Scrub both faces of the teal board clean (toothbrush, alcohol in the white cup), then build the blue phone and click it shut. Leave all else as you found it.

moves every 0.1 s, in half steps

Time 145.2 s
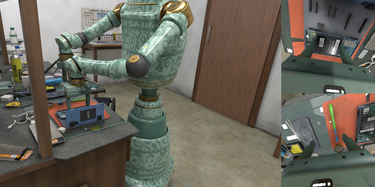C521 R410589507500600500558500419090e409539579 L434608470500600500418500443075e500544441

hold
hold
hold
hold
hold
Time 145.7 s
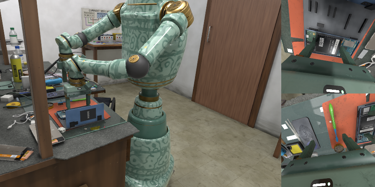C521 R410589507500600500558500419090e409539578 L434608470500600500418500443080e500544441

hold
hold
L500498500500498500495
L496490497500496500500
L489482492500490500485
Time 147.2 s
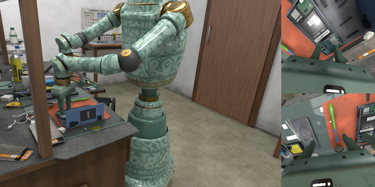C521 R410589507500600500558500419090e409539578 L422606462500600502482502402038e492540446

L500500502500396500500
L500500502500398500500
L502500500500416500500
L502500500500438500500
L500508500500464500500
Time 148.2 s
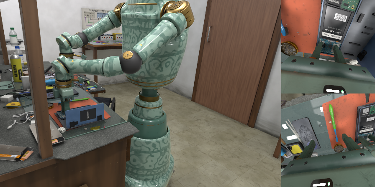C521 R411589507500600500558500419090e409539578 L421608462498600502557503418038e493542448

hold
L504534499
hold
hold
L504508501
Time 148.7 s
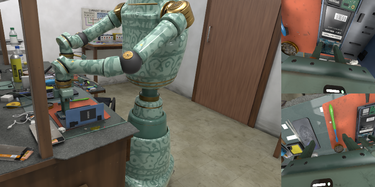C521 R411589507500600500558500419090e409539578 L421608462498600503557504418038e493542448

L508480497497500496494
L530452484
L555430467498500500492
L568428457498500498500
L567434454498500498496
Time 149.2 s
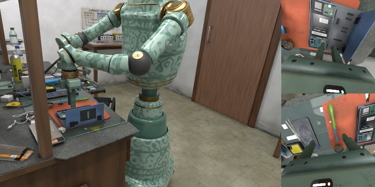C521 R410589507500600500558500419090e409539579 L433594454499600501558501418020e502540436

L555446463
L542460475
L524480487501502496500
hold
L500498500
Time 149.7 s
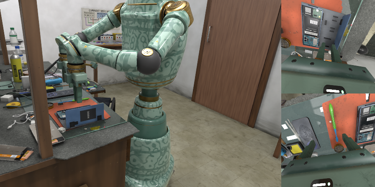C521 R410589507500600500558500419090e409539579 L440587449500600500557500418020e509536428

hold
hold
hold
hold
L510502473500500502497
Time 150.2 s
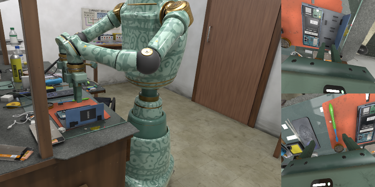C521 R410589507500600500558500419090e409539578 L440587449500600501557500418019e509536428

L517504450500498502496
L517510452
L510518467500500500496
L504526484
L503530496
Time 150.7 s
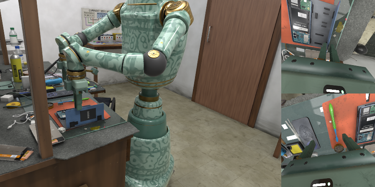C521 R410589507500600500558500419090e409539579 L443592439500600501558501418012e514537426

L502520500500500502500
hold
hold
L500498500500500500497
hold
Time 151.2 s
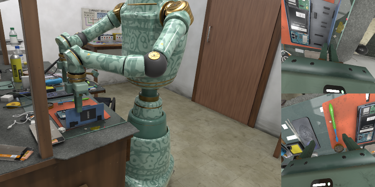C521 R410589507500600500558500419090e409539579 L443593439499600501558501419008e515538426

L500498502500500500497
hold
L500500500500500500497
hold
hold
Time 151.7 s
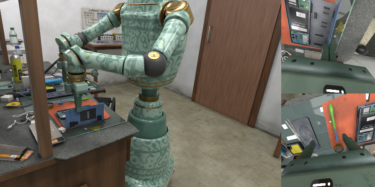C521 R410589507500600500558500419090e409539578 L443593439499600501558501418001e515538426

hold
L502476500
L500456502
L497458506507500505500
L494474511515500510500
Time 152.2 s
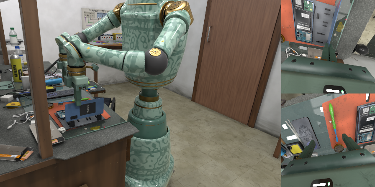C521 R410589507500600500558500419090e409539578 L442586440497600504558505419001e515535424

L490488515522500517500
L488498517528500520500
L488502517529500522500
L488502517529500522500
L487502518529500522500e528530514
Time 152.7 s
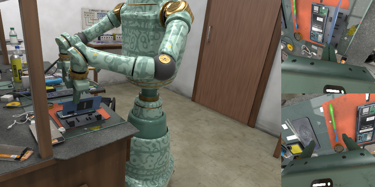C521 R410589507500600500558500419090e409539579 L439586445479593530554537424001e522539424

L487500518531500522500
L489500519531500522500
L490500517529500522500
L488500517529500522500
L488498517529500522500
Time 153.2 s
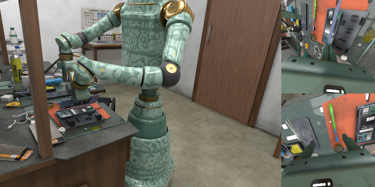C521 R410589507500600500558500419090e409539579 L436586449461574555543567440001e528547429

L490498517529500522500
R503496496 L490498517529500522500
R513488482 L490498517529500522500
R523478461 L490498515529500522500
R534470440 L490496515529500522500
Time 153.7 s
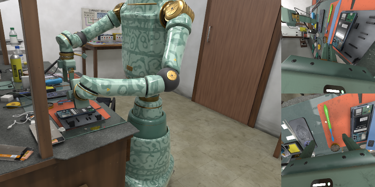C521 R413586500500600500558500419090e409538574 L433586454449546573526589462001e530554435

R542466425500502500500 L490496515529500522500
R548470416 L492496513529500522500
R550480414500502500503e530488409 L492496513530500520500
R552492414e542494413 L492494513530500520500
R553500418e547496420 L492496513527500522500
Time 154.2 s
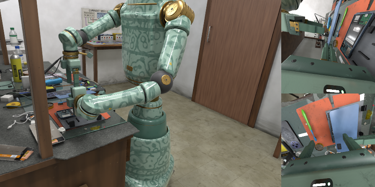C521 R426581477500600501557500418093e415533550 L430584457443513581507599489001e525558443

R543502435 L493496509522498517500
R530502454 L495496505517498512500
R515500476 L497496504509500505500
R505500493
hold
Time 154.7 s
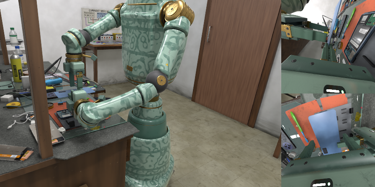C521 R432581468500600500557500418093e422532539 L429584458442500582500600500001e521560446

hold
L502500500
hold
hold
hold
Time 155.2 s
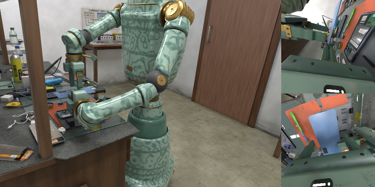C521 R432581468500600500557500418093e422532539 L429584458442500582500600500001e521560446

R500508500500498500494
R498516500500496500500
R498516500
R500512500
hold
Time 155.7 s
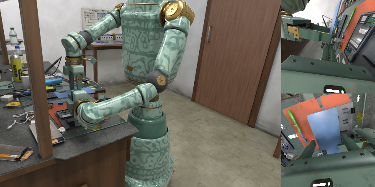C521 R431585468500600500559500419087e423534540 L429584458442500582500600500001e521560446

hold
R500500500500500502488
hold
R500500502500500500500
R500498502
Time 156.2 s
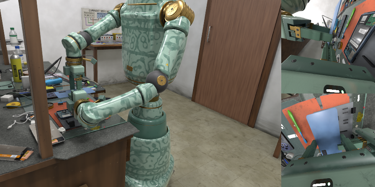C521 R431585468500600500559500419077e423534540 L429584458442500582500600500001e521560446

R500498502500500500497
hold
hold
L502500500500500502513
hold
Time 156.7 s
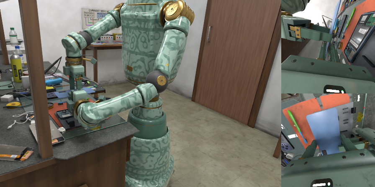C521 R431585468500600500559500419077e423534540 L430584458442500582500600500014e521560446

L500498500
hold
hold
hold
L510500489500500500504
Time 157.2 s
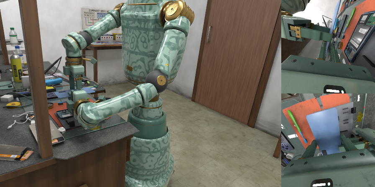C521 R431585468500600500559500419077e423534540 L430584458442500582499600500016e521560446

L525500467
R502512500 L542498443500500500526e508492485
R502536500 L554496427e506490483
R502562502 L554498429500500500516e503486480
R499578504 L544498441e496488481
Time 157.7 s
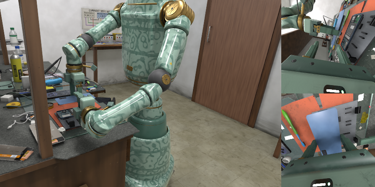C521 R431595468500600500559500419077e426537540 L441584441442500581500600500060e523557442

R499574504 L527500463e496490487
R501558504 L512500485e495494493
R502534502 L502498498e498498498
R500512500
R500502500
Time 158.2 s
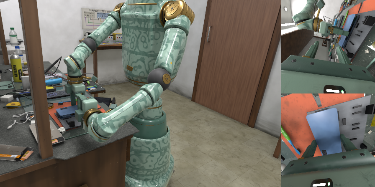C521 R431606469500600500559500419077e430542540 L444584438442500581500600500060e522556440

hold
hold
hold
hold
hold
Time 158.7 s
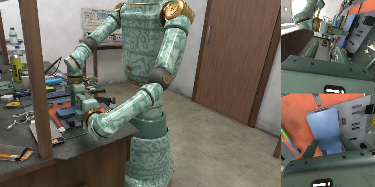C521 R431606469500600500559500419077e430542540 L444584438442500582500600500060e522556440

R502506500500502500500
R502512500
R502510500
hold
hold
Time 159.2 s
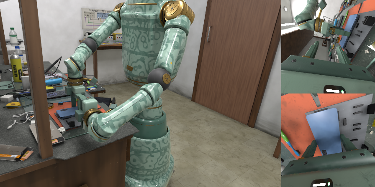C521 R432608469500600500558500418077e431542540 L444584438442500582500600500060e522556440

hold
R502500500500500500507
hold
hold
hold
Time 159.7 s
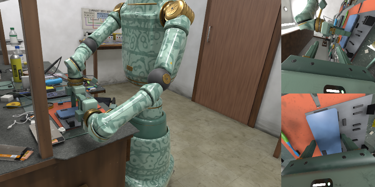C521 R432608469500600500558500418084e431542540 L444584438442500582500600500060e522556440

hold
hold
hold
R500494502
R500488502500500500462
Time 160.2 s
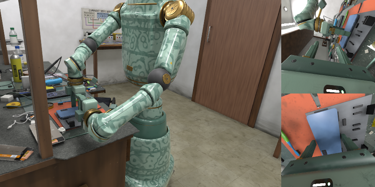C521 R432607469500600500558500418084e430542540 L444584438442500582500600500060e522556440

hold
hold
hold
hold
R502500500
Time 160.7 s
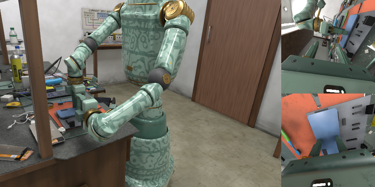C521 R432607469500600500558500418046e430542540 L444584438442500582500600500060e522556440

R502504500
R502508500
R500510502
R500516502
R500522502 L500500500
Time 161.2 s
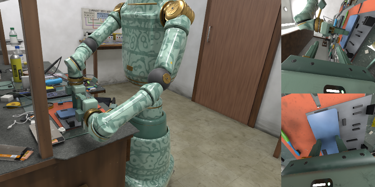C521 R432607469499600500558500419046e431542540 L444584438442500582500600500060e522556440

R500526502
R500530502
hold
R500530502
hold
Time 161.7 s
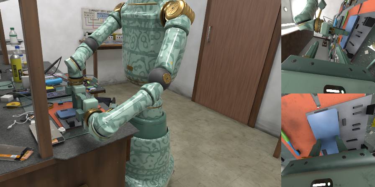C521 R432607469499600500558501419046e431542540 L444584438442500582500600500060e522556440

hold
R500510502
R499490504500500498512
R499462510
R498432518498500500527
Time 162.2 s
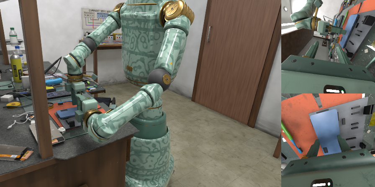C521 R432602470500600500558500419073e429542541 L444584438442500581500600500060e523556440

R494416527
R492412531500500500511
R492424529
R495444522
R498470512
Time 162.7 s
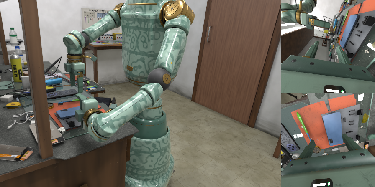C521 R430583477500600499558500418090e419536547 L444584438442500582500600500060e522556440

hold
hold
hold
hold
hold
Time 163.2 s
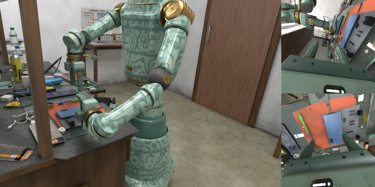C521 R430583477500600500558500418090e418535547 L444584438442500582500600500060e522556440

hold
hold
hold
hold
hold
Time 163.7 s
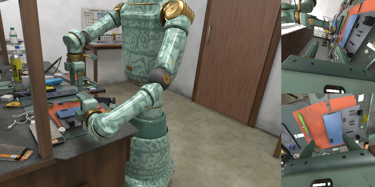C521 R430583477500600500558500418090e418535547 L444584438442500582500600500060e522556440

hold
hold
hold
hold
hold
